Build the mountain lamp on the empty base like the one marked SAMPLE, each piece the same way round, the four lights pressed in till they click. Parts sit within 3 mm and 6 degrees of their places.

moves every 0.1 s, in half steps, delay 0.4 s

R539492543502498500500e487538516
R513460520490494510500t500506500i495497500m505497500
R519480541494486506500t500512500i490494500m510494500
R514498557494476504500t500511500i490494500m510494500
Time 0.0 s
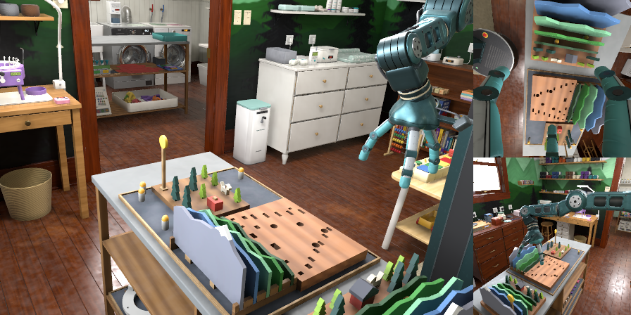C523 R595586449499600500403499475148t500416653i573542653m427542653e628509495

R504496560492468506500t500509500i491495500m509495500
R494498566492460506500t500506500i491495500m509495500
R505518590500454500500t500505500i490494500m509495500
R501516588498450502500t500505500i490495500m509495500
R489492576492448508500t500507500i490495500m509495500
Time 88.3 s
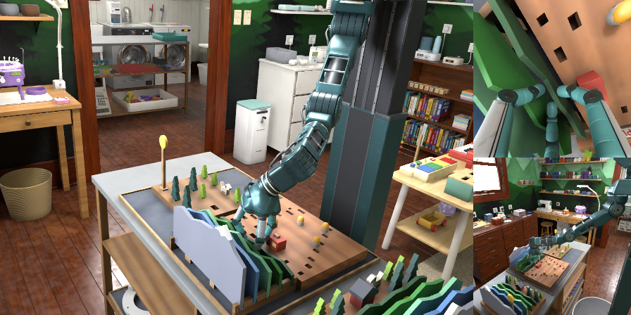C523 R520646462492599494591505459026t500478653i516509651m481511652e565573518

Rt500512494i486492492m515492491
Rt500522486i473484479m528484479
Rt500525482i468482473m531482474
Rt500519487i468482474m525486479
Rt500516489i467481473
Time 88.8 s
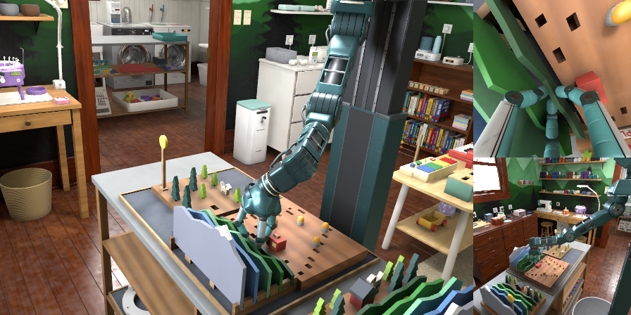C523 R521647462492599494591505459013t500486653i513508652m487508652e565574518

Rt500517488i465480470m526486477
Rt500518487i465480469m527486476
Ri464480469m527486477
R502500502i464479468m527486476
R502490502m528486476
R502478500t500520486i464479469m528484474
R502466498t500518488i466480472m526485477
R502460496500504500500t500512492i472484479m520489484
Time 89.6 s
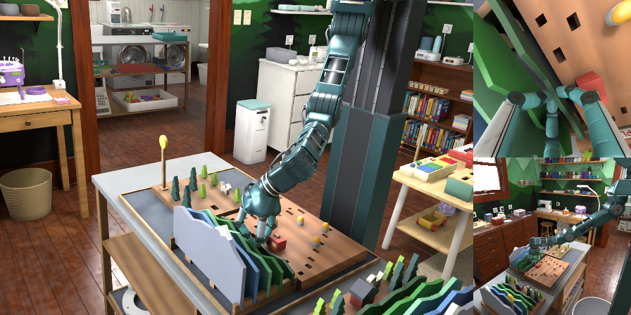C523 R520647462492599494591505459003t500493648i514508652m494504649e565574518

R506452490500510498500i473484480m519489485
R513444482500516496500t500514490i469482476m522487481
R515446480498522494500t500517488i466480472m525486478
R513452482498526494500t500520485i463479467m528484473
R509454482496532494500
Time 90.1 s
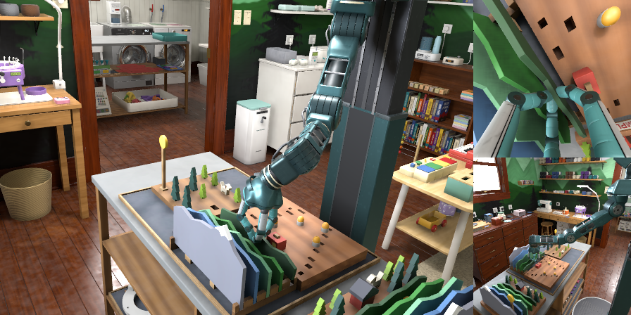C523 R521639462492599494590505457003t500494648i514508652m494503649e565574518

R505454482494538496500
R499454484492544498500t500520485
R496454486488546498500
R495452482484544497500
R493456480482544497500
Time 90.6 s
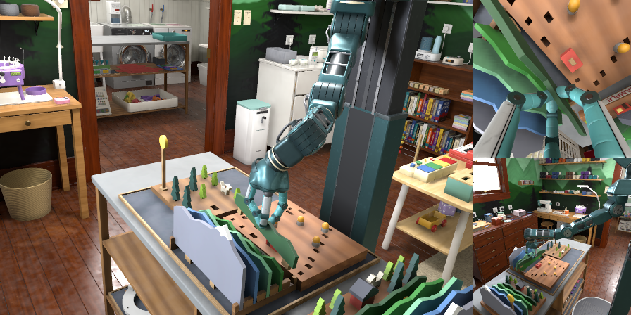C523 R524626457495600493577499436003t500494647i514508652m494503648e563560510

R492462486482544497500
R494474494484544495500
R496482498486546494500
R494484496486546494500
R492486494486546494500
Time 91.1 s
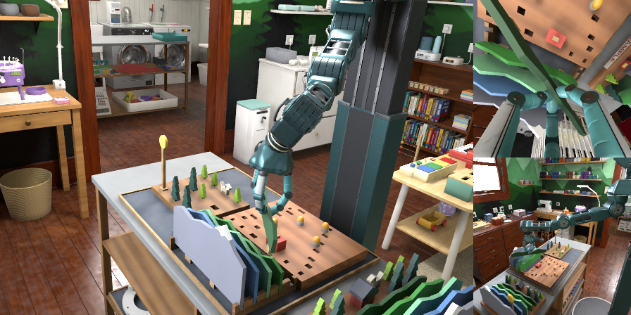C523 R523614451492598482544488411003t500494647i514508652m494503648e560547507

R492486490484548493500
R492488488484548491500
R492490490484546491500
R494496496488546492500
R498508500490546490500
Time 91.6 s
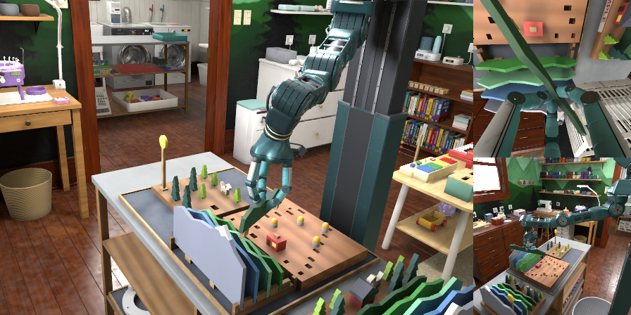C523 R521609450487596474507475403003t500494647i514508652m494503648e557545508

R502508502492548488500
R506512508496548486500
R508512508498548486500
R510512510500548486500
R512512510500546486500
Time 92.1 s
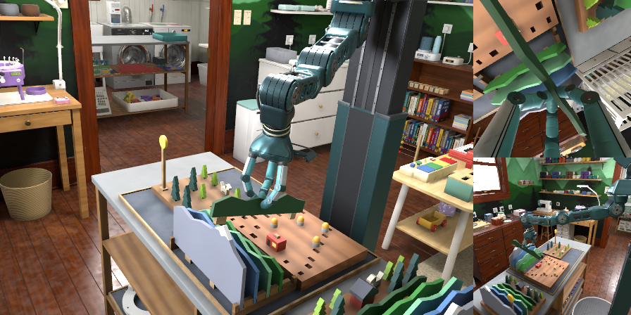C523 R520608448481593470459464416003t500494647i514508652m494503648e553545509

R514516512503546484500
R516520513503548484500
R516520511502548486500
R516524515502546486500
R515524517500548488500
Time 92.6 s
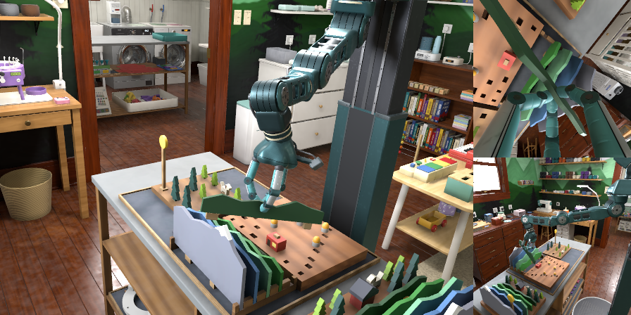C523 R523612450482596478422472444003t500494647i514508652m494503648e551547511

R517526521500548490500
R521528527500548488500
R523530539500548488500
R526532551500548490500
R530534563500544490500
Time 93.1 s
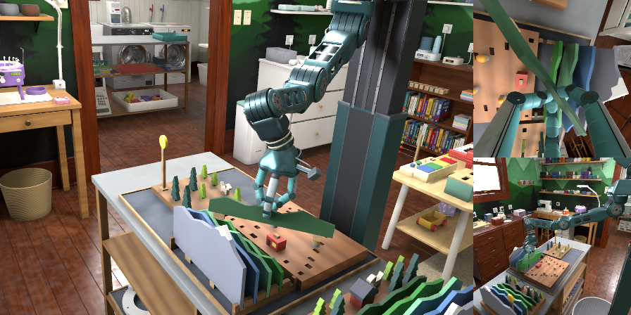C523 R527618454486598487403484484003t500494647i514508652m494503648e552562517

R534536571500540490500
R530536571502532492500
R526534565502522494500
R520532549502512496500
R513530534502506496500
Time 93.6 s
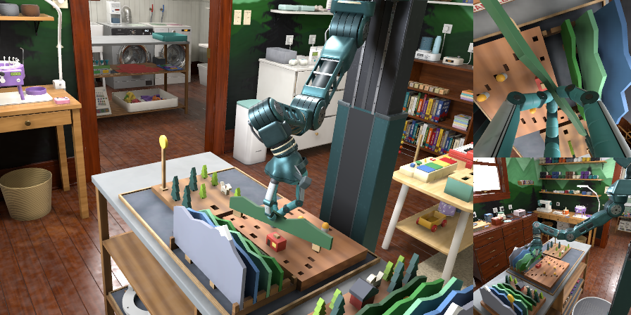C523 R534626466491599492403493523003t500494647i514508652m494503648e556581529

R505528518
R502526506
R500518502502500500500
R500506500
hold
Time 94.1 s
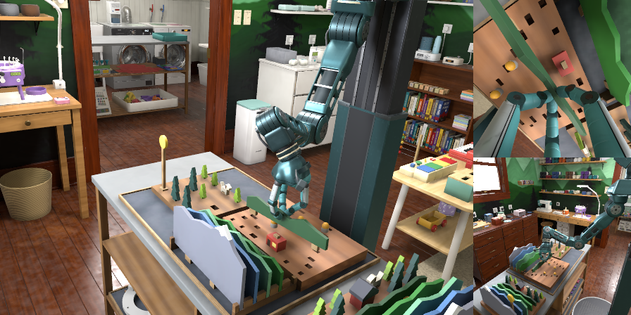C523 R540636482495600495409498541003t500494647i514508652m494503648e563596544

hold
hold
R500500498502502502500
R500502498
R500504498504504502500
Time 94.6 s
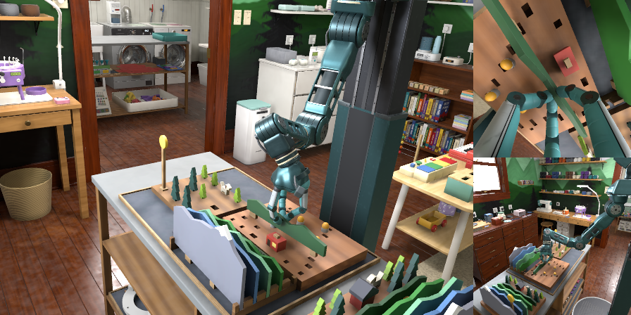C523 R540639482495600496409497541003t500494647i514508652m494503648e563596544

R500504500506504502500
R500504500
Ri463478467
R500504500
R500508500
R500510500m529484473
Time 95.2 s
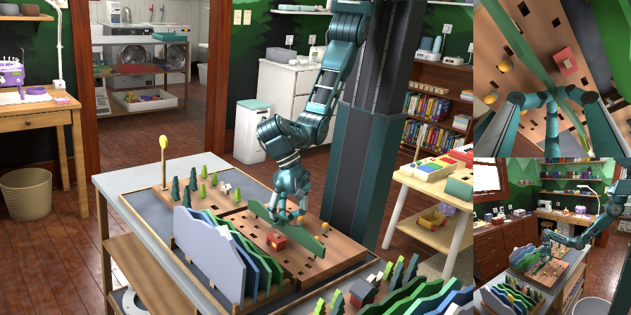C523 R540640482494600500410494543002t500494647i514508652m494503648e564596543

R500510500
R500510500
R500510500
R500510500
R502510500t500518487i465480470m526485476
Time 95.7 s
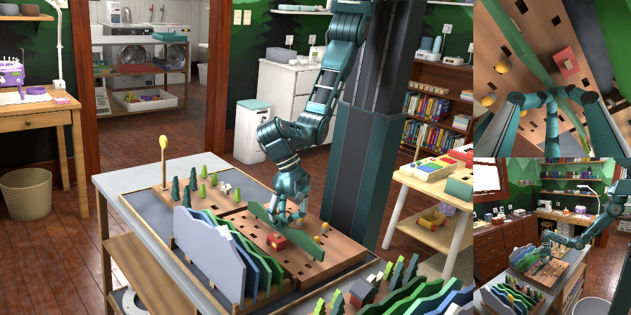C523 R540641482494600500410494543003t500494647i514508652m494503648e564596543

Rt500513492i470483478m521488483
Rt500512492i472484479m520489484
Rt500515490i468482475m523487481
Rt500518488i465480471m526485477
Rt500519486i464479469m527485475
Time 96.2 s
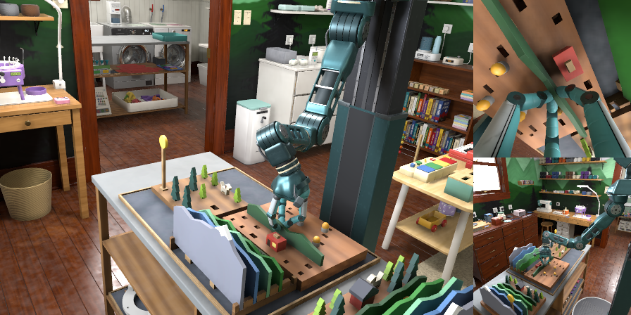C523 R540644481493600500410494543003t500494647i514508652m494503648e564596543

Rt500511492i472484479m519489484
Rt500496500i490494493m501499497
Rt500485505i504502500m488507504
R500502500t500483505i506503500m486508504
Rt500485505i506504501m486508505
Rt500495501i504502501m493504502
Rm498501501
R500498500t500502499
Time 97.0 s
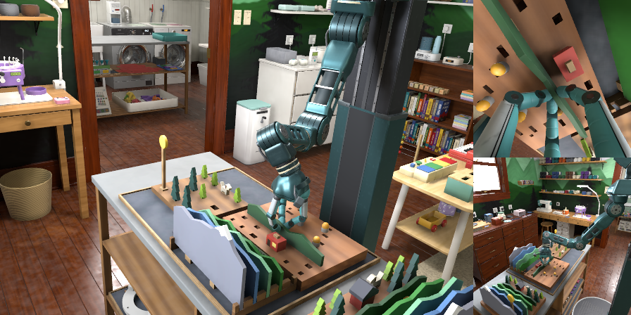C523 R540644481493600500410494543008t500489649i515509651m492505648e564596544

R500492500i499500500
R500484500t500501500
R500474500
R500468500
R500478500
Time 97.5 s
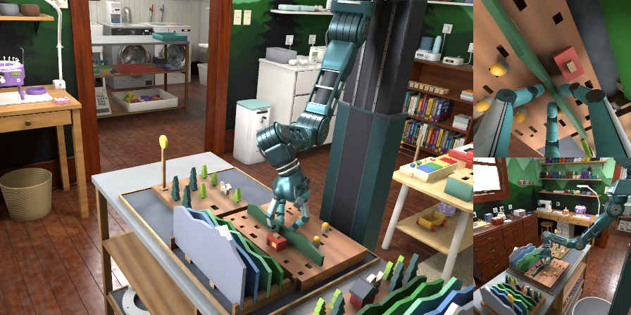C523 R540644482494600500410494543030t500476652i520512652m480512653e564596544

hold
hold
R500484500m501499500
R498468502498500502500
R488466508498506502500
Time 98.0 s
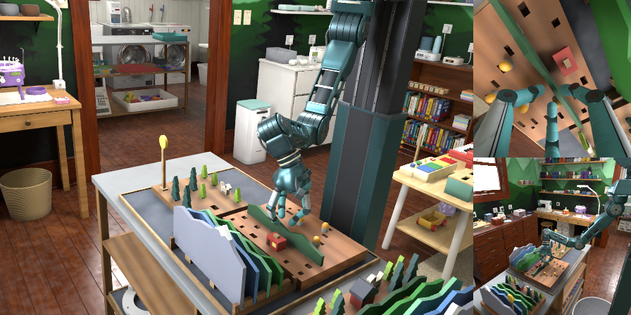C523 R540638482493600500410494543029t500477652i520511652m480512653e563595543

R475476515498512500500
R459486527498516500500
R445494538496518500500
R430500552496522500500
R422502561496524500500
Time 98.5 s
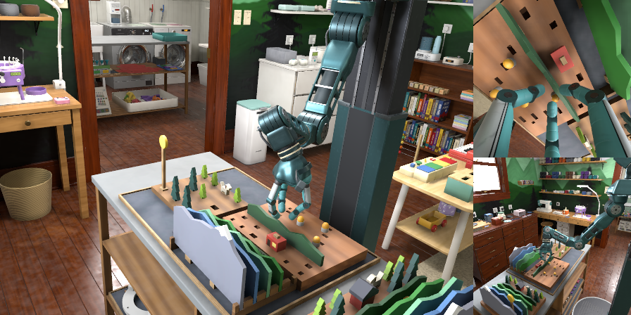C523 R539633483493600499411494546028t500477652i520511652m481511653e562595543

R418504569498524500500
R416504571498524500500
R415504573498522500500
R417504573498520500500
R419504575498518500500
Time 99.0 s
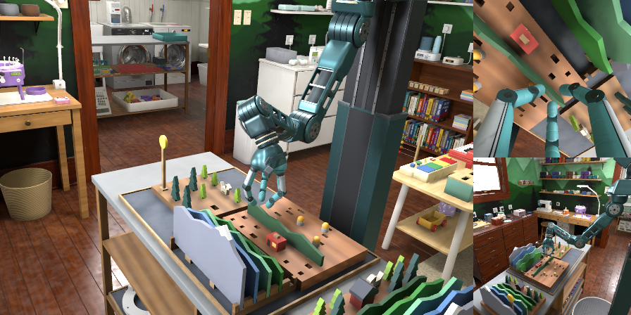C523 R521632495493600497422496562028t500477652i520511652m481511653e555597552

R423504575498518502500
R432504570500514502500
R440506564500512500500
R452508552
R465512543500504500500
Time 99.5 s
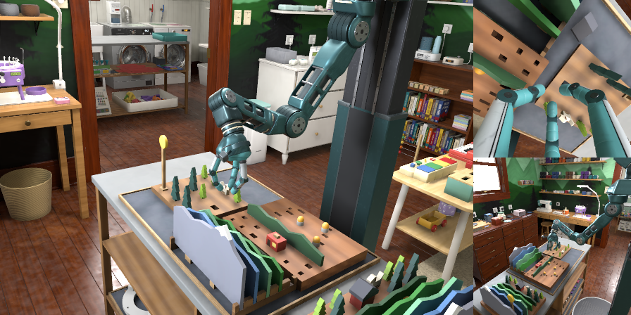C523 R499633516493600495435499576028t500477652i520511652m481511653e546595562

R477514529502502498500
R489516516504500496500
R496512506506500492500
R498508500506500488500
R498504498504500492500
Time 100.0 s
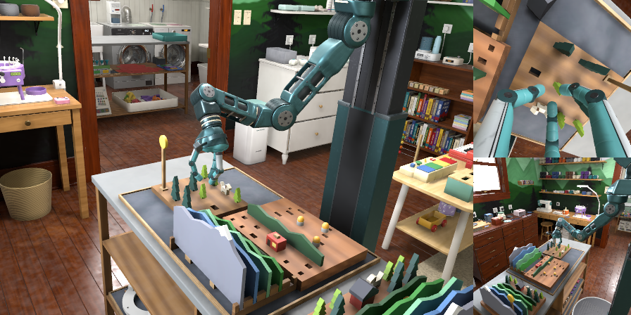C523 R485635530493600496441500581028t500477652i520511652m481511653e540592567

R500500500
hold
hold
R500508500
R500518500
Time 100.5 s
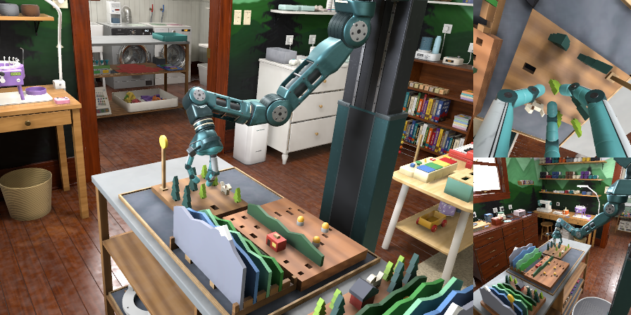C523 R484638532500600500441500581028t500477652i520511652m481511653e536589566

R500526500
R500526500
R500520500
R500514500
R500510500
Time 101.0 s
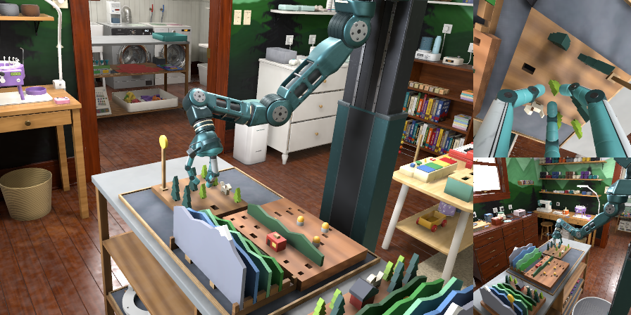C523 R485640532500600500441500581028t500477652i520511652m481511653e537590566

hold
hold
R500500500
hold
hold
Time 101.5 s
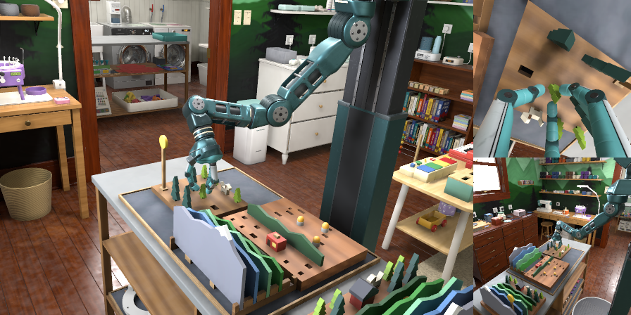C523 R485645532500600500441500581028t500477652i520511652m481511653e537590567

Rt500505500i495497500m505497500
Rt500511500i491495500
Rt500507500i494496500m505497500
Rt500505500i495497500m505497500
Rt500503499i496497498m505497498
Rt500511494i486492491m515491491
Rt500518489i477487483m523486483
Ri477486483m524486483
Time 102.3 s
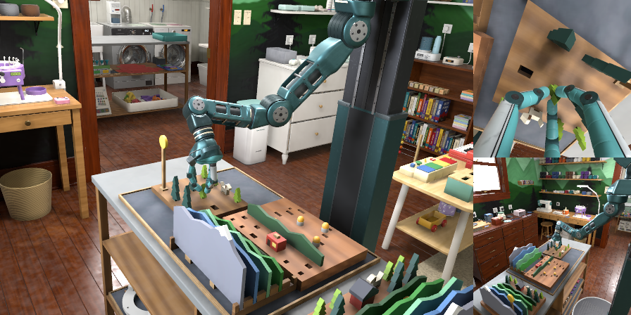C523 R485645532500600500441500581013t500486653i513508653m486508653e537590567

Ri475486481m525485481
Rt500512493i472484479m528484478
Rt500512492i472484477m529484477
Ri471484477m529484477
Ri472484478m529484477
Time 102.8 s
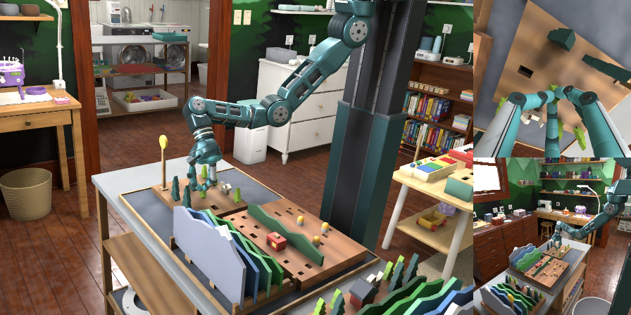C523 R485645532500600500441500581003t500496647i511506651m489507651e537590567

Rt500511493m529484477
Ri471484477m529484477
R500492500
R500476500i471485477m530484476
R502466494i471485477m530484476
R505464484500502500500i471485477m530485476
R511468466i470485477m530485476
R522472445500502498500i470485477m530485477
R537478427i470485476m530485476
R549480414500500498500i470485476m530485476
